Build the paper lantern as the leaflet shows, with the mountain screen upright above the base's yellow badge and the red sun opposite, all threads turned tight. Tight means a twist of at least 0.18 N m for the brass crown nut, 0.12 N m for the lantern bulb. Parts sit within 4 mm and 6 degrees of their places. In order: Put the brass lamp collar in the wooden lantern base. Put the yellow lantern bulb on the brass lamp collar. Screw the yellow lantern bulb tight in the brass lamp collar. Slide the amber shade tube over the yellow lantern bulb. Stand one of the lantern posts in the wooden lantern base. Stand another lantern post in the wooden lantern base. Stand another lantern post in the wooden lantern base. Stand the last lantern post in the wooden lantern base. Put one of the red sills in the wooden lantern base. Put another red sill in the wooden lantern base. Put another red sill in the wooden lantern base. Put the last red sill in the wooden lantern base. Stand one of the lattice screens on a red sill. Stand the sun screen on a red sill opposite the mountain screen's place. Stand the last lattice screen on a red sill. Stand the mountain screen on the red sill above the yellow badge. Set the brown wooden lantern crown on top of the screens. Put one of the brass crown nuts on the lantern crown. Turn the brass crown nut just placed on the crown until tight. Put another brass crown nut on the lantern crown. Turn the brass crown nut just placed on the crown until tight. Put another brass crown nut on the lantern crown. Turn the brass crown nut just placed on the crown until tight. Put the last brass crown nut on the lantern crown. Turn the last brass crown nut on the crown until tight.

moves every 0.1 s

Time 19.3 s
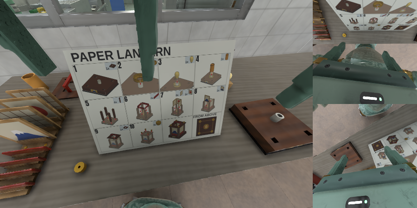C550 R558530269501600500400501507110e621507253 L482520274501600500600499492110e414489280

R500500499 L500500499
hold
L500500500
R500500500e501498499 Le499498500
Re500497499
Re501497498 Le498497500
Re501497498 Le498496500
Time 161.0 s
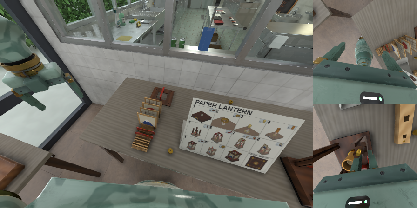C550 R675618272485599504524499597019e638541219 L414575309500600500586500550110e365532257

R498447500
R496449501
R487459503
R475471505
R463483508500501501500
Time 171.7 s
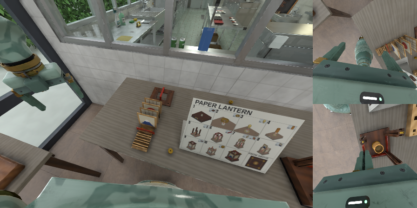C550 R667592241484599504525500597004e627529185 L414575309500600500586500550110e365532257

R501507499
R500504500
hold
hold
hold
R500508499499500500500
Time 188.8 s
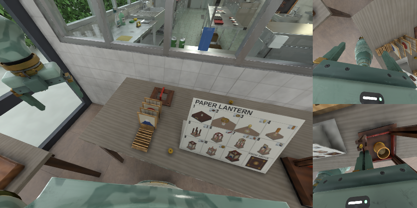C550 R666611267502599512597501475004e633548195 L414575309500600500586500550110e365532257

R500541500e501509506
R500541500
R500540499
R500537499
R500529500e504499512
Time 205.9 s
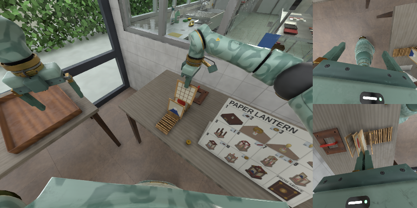C550 R538591351500600501441501419004e588540296 L414575309500600500586500550110e366532257

R523470463499492500500
R525471460499491500500
R525471460499490500500
R526472460499490500500
R527474460499490500500
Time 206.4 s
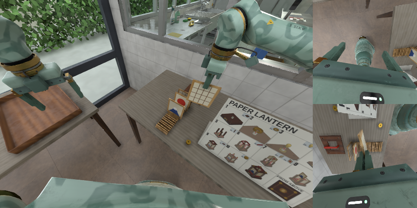C550 R552574329500600501457501410004e608532285 L414575309500600500586500550110e365532257

R529481458499490500500
R530489457499490500500
R532494456499489500500
R533497456499489500500
R533498456499489500500
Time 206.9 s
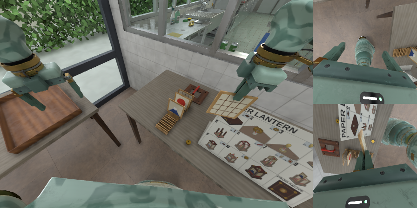C550 R569568306499600501475501403004e626530264 L414575309500600500586500550110e365532257

R534498457499488499500
R535498457499488499500
R536498458499489500500
R537498458499489500500
R537498458500489499500
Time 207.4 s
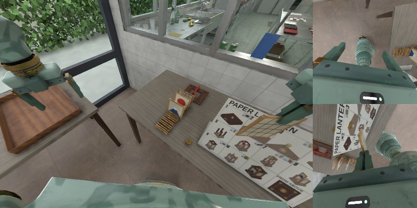C550 R588567283499600500497500400004e637534235 L414575309500600500586500550110e365532257

R537498459500489499500
R538498460499488499500
R539498460499488499500
R539499460499489500500e487505439 Le501500500
R540498461499489499500e480490436
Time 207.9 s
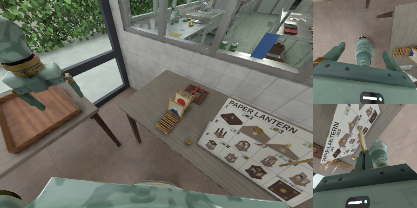C550 R608566262499600500518501402004e635542202 L414575309500600500586500550110e365532257

R541497461499489498500e475484439
R542497462500489498500
R543497463500488499500
R543498463499488499500
R544498463499489499500
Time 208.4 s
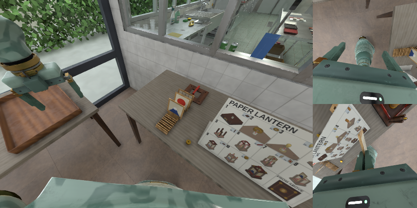C550 R630565242499600500539500408004e621534175 L414575309500600500586500550110e365532257

R544497464499489499500e480487479
R544497464500489499500e484489485
R545498465499489499500e488490490
R545498466499489498500e493489496
R545498467499488499500e497488500
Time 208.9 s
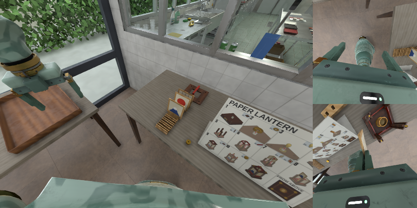C550 R654564224499600500557501418004e613528168 L414575309500600500586500550110e365532257

R546498466499489499500
R547498467499489499500
R547498468499489499500
R547498469499489498500
R546498470499489498500
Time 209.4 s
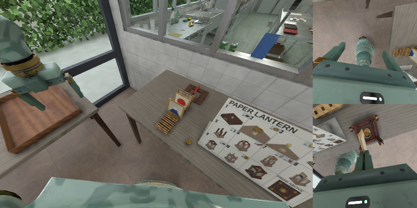C550 R676563209499600500571501430004e617521173 L414575309500600500586500550110e365532257

R540502473499490499500
R532507479499492499500
R521513487
R511518493499498499500
R505515497
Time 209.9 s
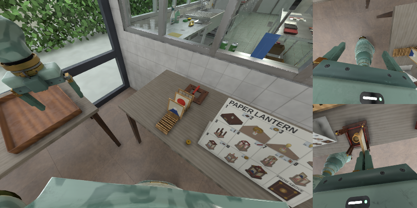C550 R693568199500600500580500440004e623522182 L414575309500600500586500550110e365532257

R501509498
R500504499
R500502499
R500501500
hold
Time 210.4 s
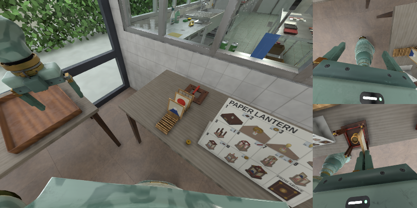C550 R693571198500600500580500441004e624523181 L414575309500600500586500550110e365532257

hold
R501509499501500500500
R501517499501500501500
R501516500501500501500
R501511500e501510498
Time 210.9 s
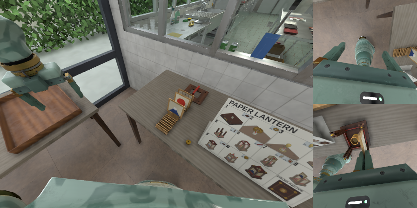C550 R694577198499600501580501441004e624526181 L414575309500600500586500550110e365532257

R500508500
R499506500
R500504500
R500501500
hold
hold
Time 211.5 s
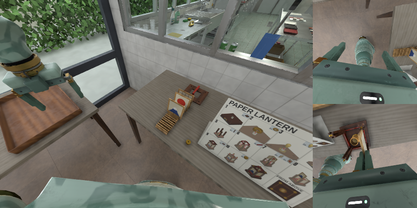C550 R694580198499600501580501441004e624529180 L414575309500600500586500550110e365532257

R500512499
R500525499
R500535500
R500540500
R500542500e500526499
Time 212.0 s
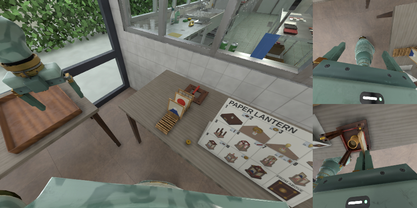C550 R694595198499600501580502441004e624536179 L414575309500600500586500550110e365532257

R500540499
R500532499
R500522499
R500514500
R500508500
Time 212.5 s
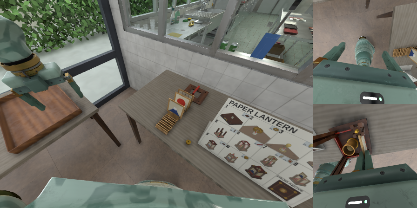C550 R694610198499600501580502441004e625545180 L414575309500600500586500550110e365532257

R499504500
hold
hold
hold
hold
